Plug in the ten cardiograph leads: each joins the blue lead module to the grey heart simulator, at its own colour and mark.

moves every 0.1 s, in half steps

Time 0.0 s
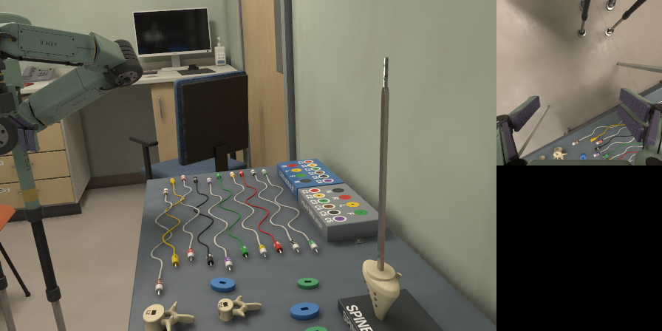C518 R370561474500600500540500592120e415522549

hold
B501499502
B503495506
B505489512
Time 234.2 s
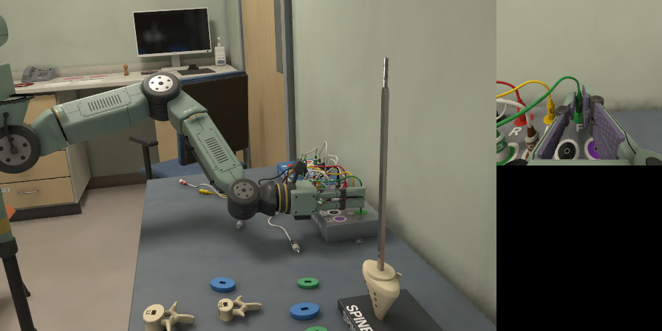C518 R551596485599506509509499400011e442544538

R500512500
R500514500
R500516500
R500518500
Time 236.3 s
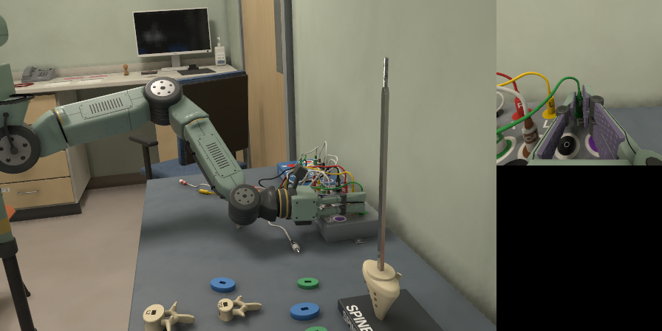C518 R551599485599506509509499400011e442546538

R502500498500500500508
hold
R500500500
R498498500
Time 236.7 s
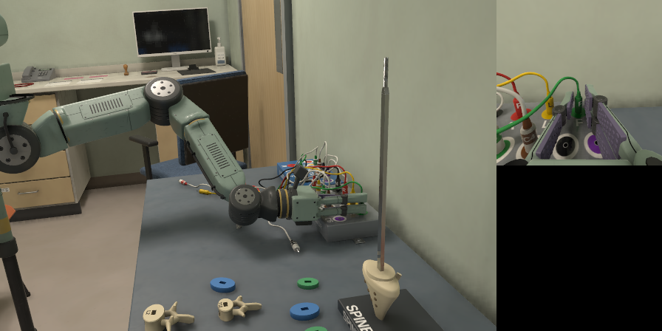C518 R552599485599506509509499400019e443546538

R485498499
R473496497498498502500e495484505
R477490498489492508500e496480501
R490486500481484516500
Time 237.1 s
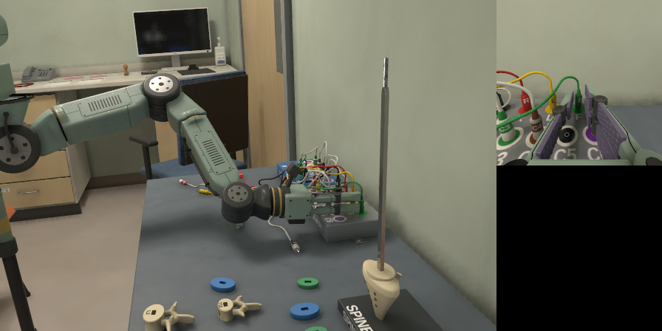C518 R547597484599509511512496401019e442543539

R496486501478480521500
R496484499476480521500
R495484497475480519500
R496484499475480519500
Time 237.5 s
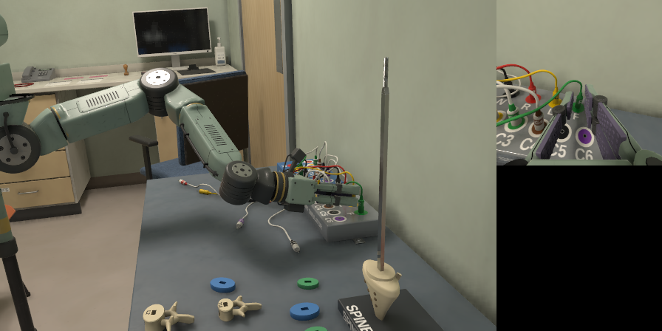C518 R546594484594526522528481406019e442540538

R494484499477482519500
R494484499476482521500
R494484499476480521500
R494484499475480519500
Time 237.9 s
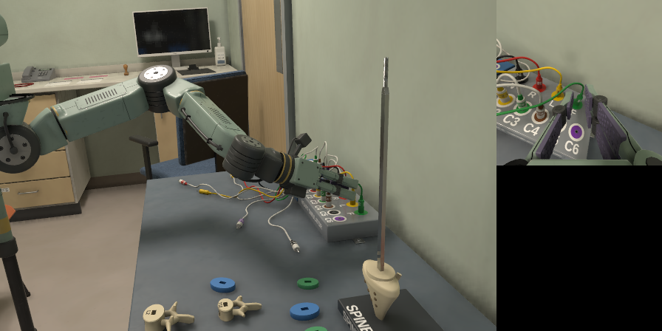C518 R545590484585545529545470415019e442538536

R491484498475482517500e500488492
R491482498475482519500
R490482500475482519500
R488484500475480519500
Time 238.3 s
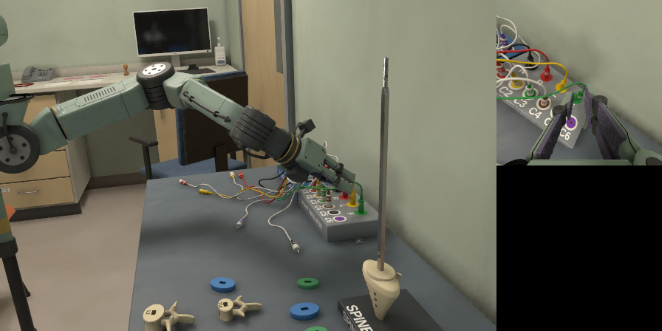C518 R543587484573562530560463429019e442536535

R488484500475480519500
R487484498475480517500
R485484499475482517500
R483484497475482517500
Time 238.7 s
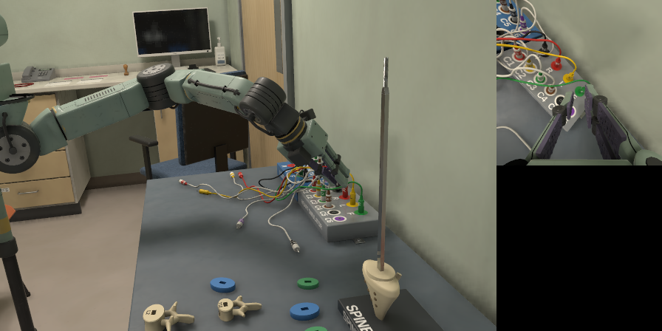C518 R540583483559576526575460446019e442536534

R479484496475480519500
R476486495475478519500
R472488491477478519500
R467492488477480519500e501496496
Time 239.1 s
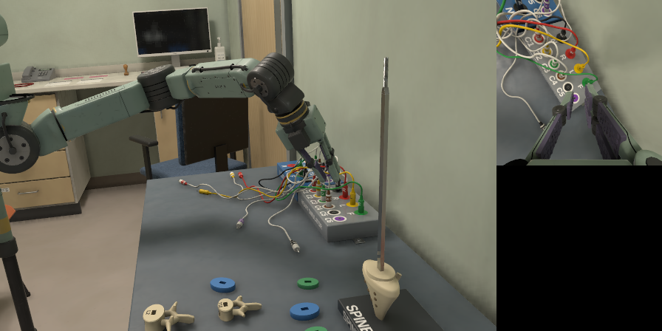C518 R535580482544588519587464467019e443537533

R464498485479478518500e501498496
R460504482480476520500e503504495
R454518473482478520500
R453530469482478520500
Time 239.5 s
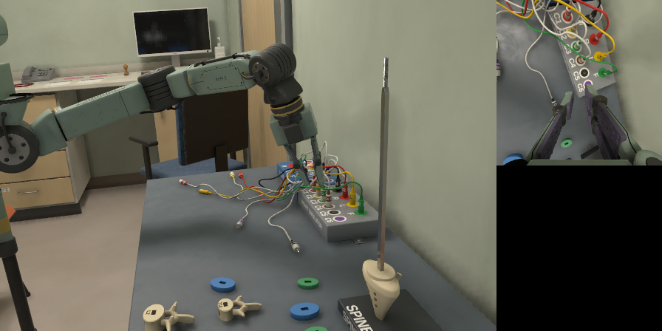C518 R526581478528595511596473487019e443538532

R457544468482476522500
R461556469482476522500
R472562473484476522500e509538494
R479564478484478522500e507538495
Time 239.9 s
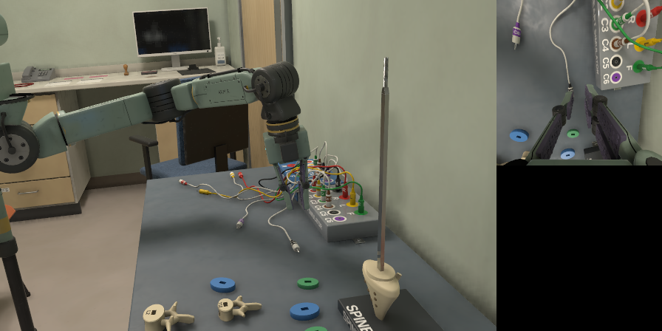C518 R517592471511599501599488507019e445545532

R487558484483480518500e506536499
R495546493486484513500e504532501
R500524498493492507500e502520500
R500508498
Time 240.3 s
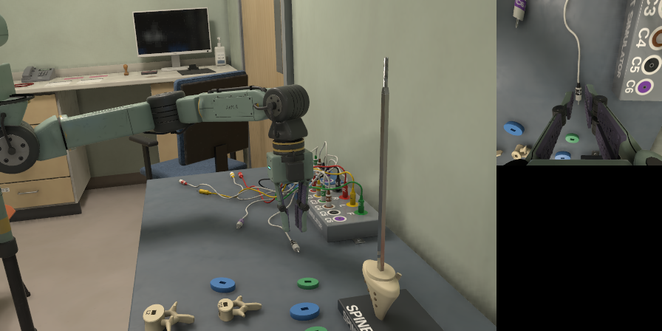C518 R516602469501600493598500519019e446552531

hold
hold
R498522502
R498542502
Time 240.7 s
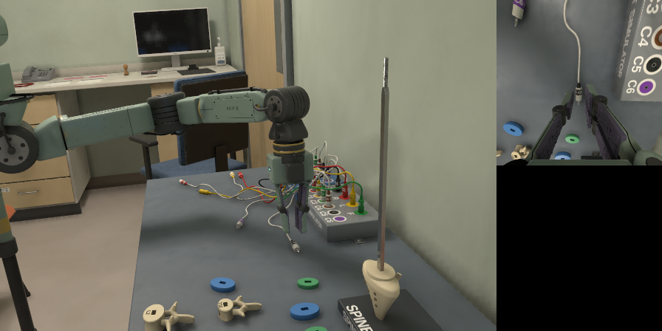C518 R515604469501600493598500519019e446553532

R498542502
R500528500
R500518500
R500512500
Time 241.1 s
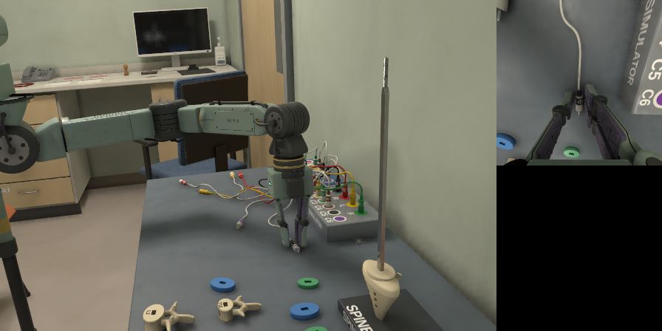C518 R515611469501600493598500519019e446557532

R500506500
hold
R500504500500500500481
hold
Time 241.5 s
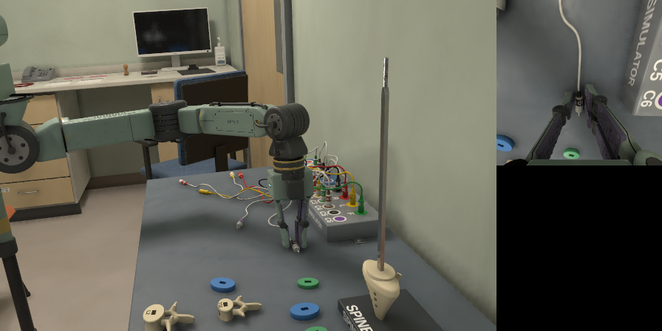C518 R515611469502600493598500519018e446557532

hold
hold
hold
hold
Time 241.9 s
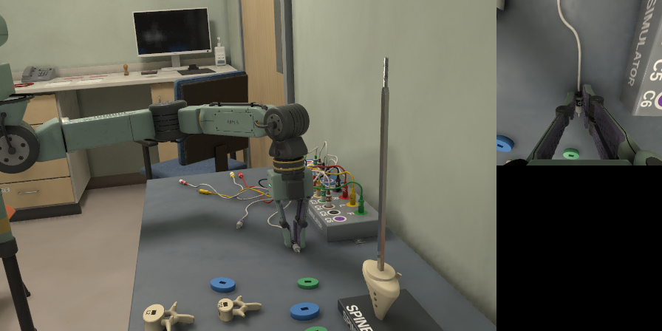C518 R516611469502600493598500519011e446557532

hold
hold
R500480502507506495500
R501458504512512489500e500462498
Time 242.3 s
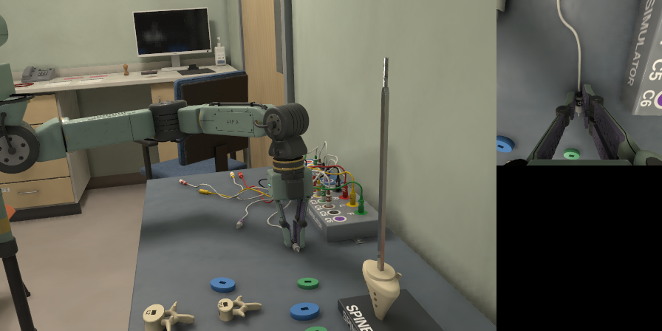C518 R516610469503600495598498517011e446556532

R506440511517516484500e498450498
R514438520519520482500e494450501
R524440526520522480500
R528446529520522480500
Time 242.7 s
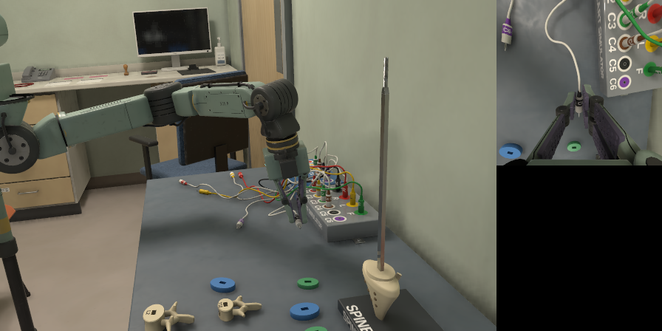C518 R518597473517598507599483501011e445546533

R533454530522520479500
R537460531522520479500
R536466527522520479500
R536474526522520479500
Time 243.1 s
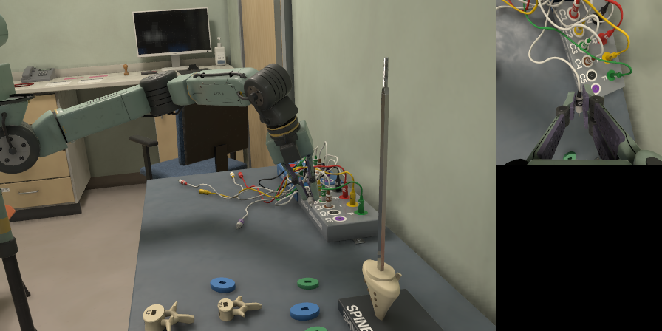C518 R526588480533592519594470483011e443540533

R531482520523520481500
R528488519525520481500e491478506
R523492514524520479500
R519496513525520481500
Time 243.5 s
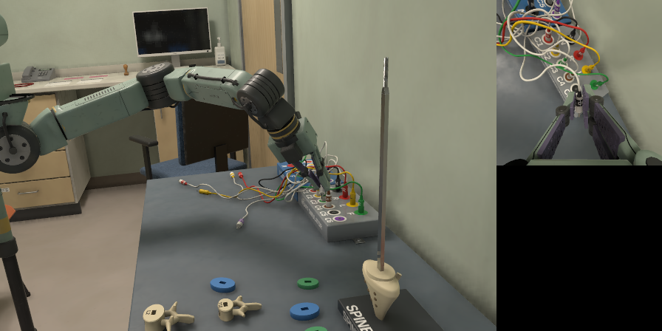C518 R532585484550582528584461463011e442536534

R516502511523520481500
R514506507523520483500
R511506506525520483500
R507506505525518481500
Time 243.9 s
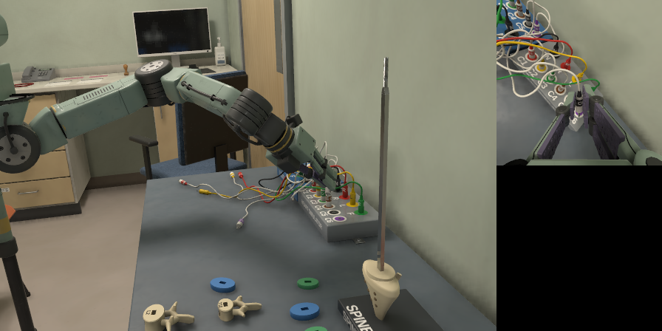C518 R535586485565568533572460443011e441534536

R505508505525518481500
R505510503525520483500
R504510501525520483500e495490505
R502508502525520483500
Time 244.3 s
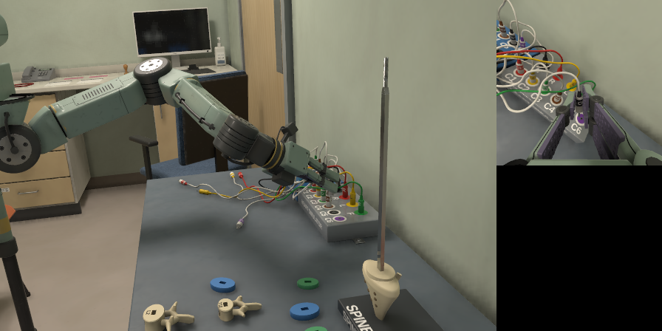C518 R536588486578552534557463427011e439533538

R500508502525520483500
R500508502525520483500
R500506502525520485500e495510515
R500506502525520485500e496528523
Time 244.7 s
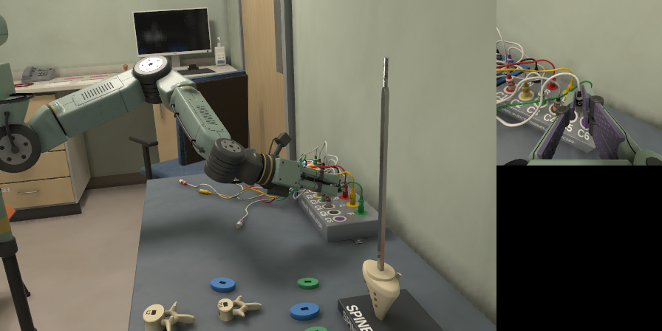C518 R537589486589535530540472413011e439533540

R500508502523520483500
R500506500523522483500
R500504502525520483500
R500504502525520483500
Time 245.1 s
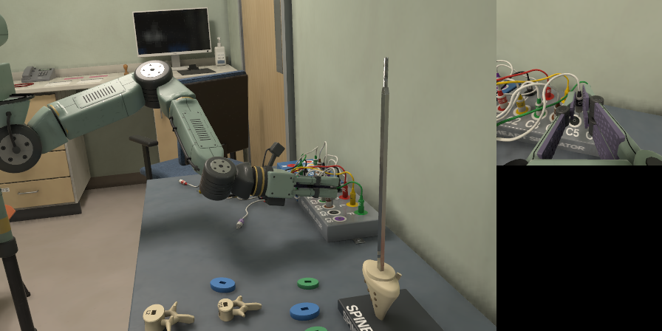C518 R537590487596519520523485404011e438536543

R500506502524522485500e492514520
R498506502522520485500e490528531
R498504502515512491500
hold
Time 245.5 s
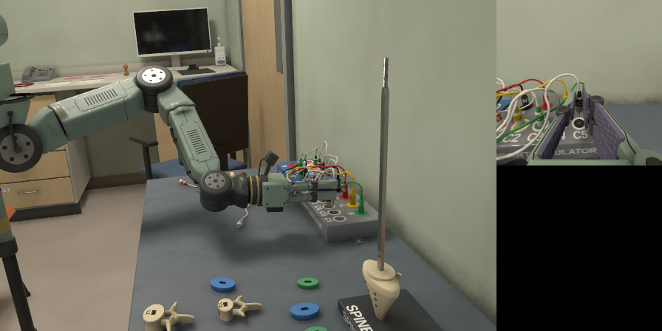C518 R536591487599507509509499400011e436540548

hold
hold
hold
R502504500
R502508500
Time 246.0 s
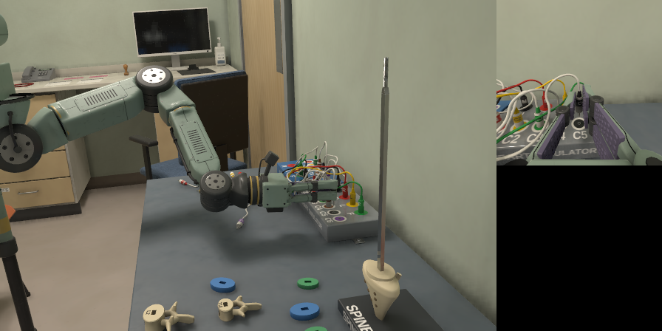C518 R537592487599507509509499400011e436540547

R502512500
R500512500
R500512498
R500512498
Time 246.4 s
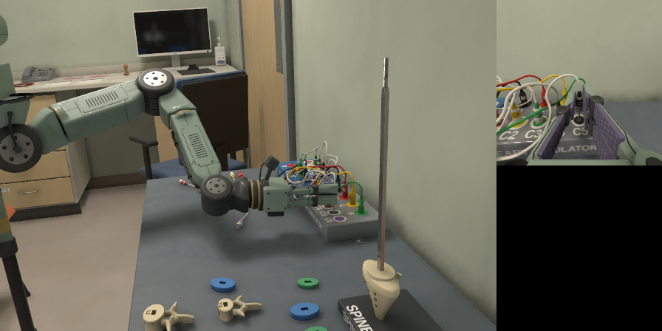C518 R537594487599507509509499400011e437542547

R500512500
R500512500
R500510500
R500514500
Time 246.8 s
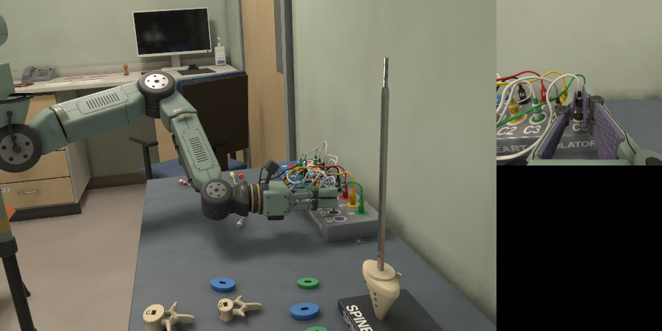C518 R537596487599506509509499400011e437544547

R500516500
R502518500
R500518500
R500520500
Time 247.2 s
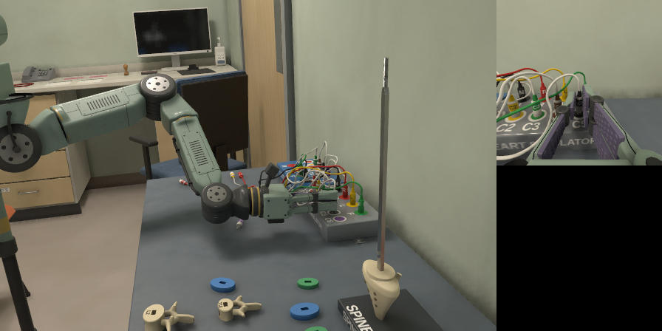C518 R537598487599505509510499400011e438545547

R502524502
R502528502
R502526500
R500528500
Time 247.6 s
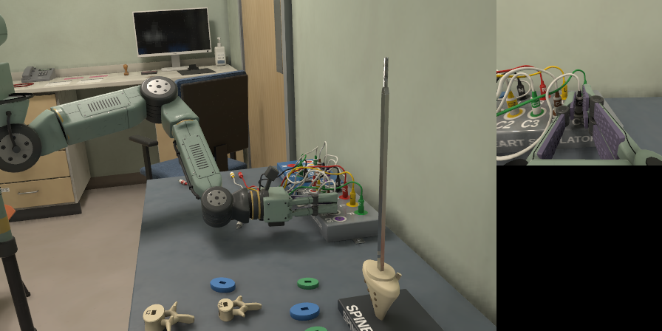C518 R537599487599504510510499400011e438547546

hold
hold
R502504500501500504500
hold
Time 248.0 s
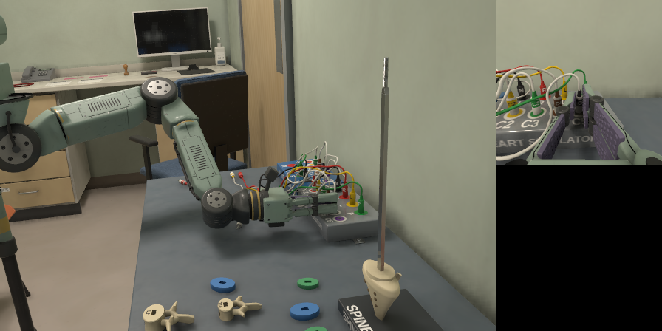C518 R537599487599504510510499400011e438547546

hold
hold
hold
hold
R500500500499502504500
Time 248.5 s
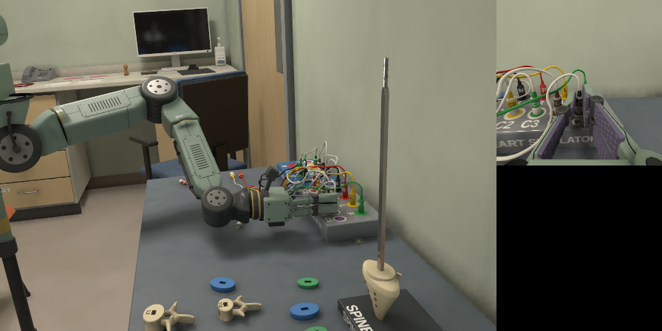C518 R537599487599504510510499400011e438547546

R500496502
R500496500
hold
hold
R500498500
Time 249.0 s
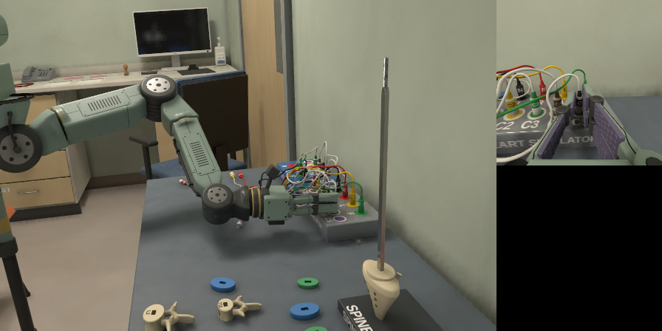C518 R537599487599506509509499400011e438546547

R500498502500500500510
R500498502500500500508
hold
R500502500
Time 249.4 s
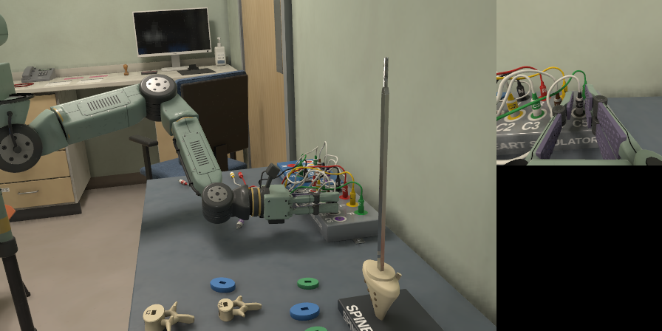C518 R537598487599506509509499400019e437545547

R498502498
R485500497
R473496497498498500500
R477488498490492510500
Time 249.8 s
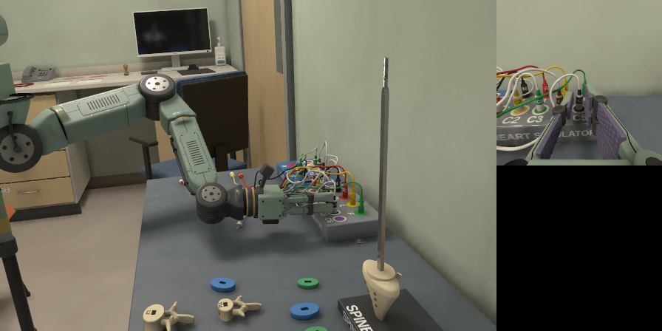C518 R533598487599508510510497401019e437545548

R489482498482486520500
R494478499478484525500
R494478499478484525500
R492478500478484525500
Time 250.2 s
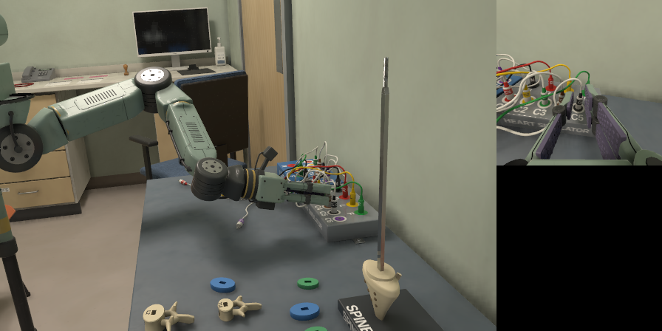C518 R532593487594527519523485404019e436540549

R492478500476482525500
R492478502476482525500e495476497
R492478502476484525500e495478497
R490478502476484525500e495480497
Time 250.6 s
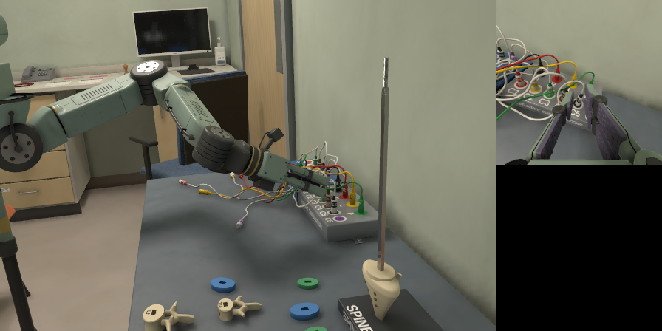C518 R530588487584549523539474412019e434535548

R487478505478482525500e496486499
R485478505478482525500e498490498
R485480505478484525500
R483482505478484525500
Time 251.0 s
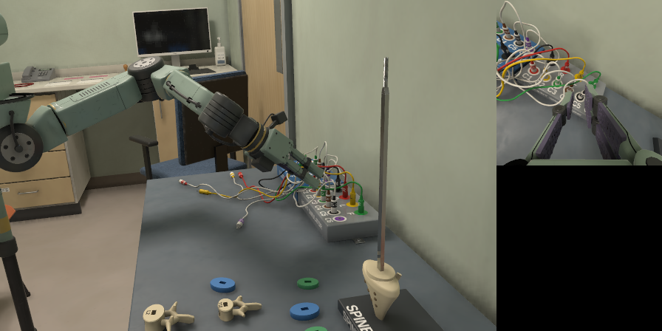C518 R526584488570567524555469423019e433533548

R479482508479482527500
R475484509479482527500
R471486510479482527500
R466490513481482526500
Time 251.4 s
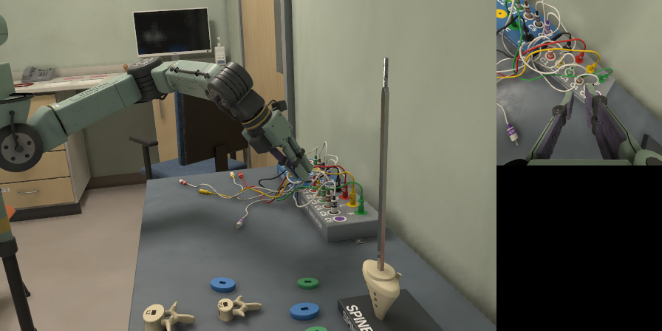C518 R520580490552583520571471436019e433533549

R460494514481480526500
R452502516480480524500e491500514
R447508519483480526500
R439518522483480526500
